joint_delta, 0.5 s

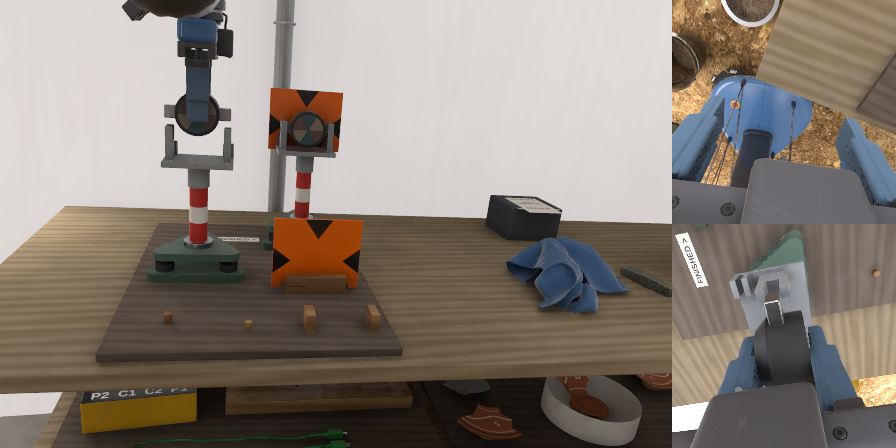R joints 13 46 62 0 -109 90, 662 -352 259, -1 0 -100, -98 22 1, 40. L joints -30 31 84 0 -115 30, 529 -45 226, 0 0 -100, 0 -100 0, 94. Torso joints 818. Base. Camera -124 -232 348, 87 -39 -30, -38 -92 8

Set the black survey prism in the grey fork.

R501499500500501499492 L500499503500499500500 B500500500
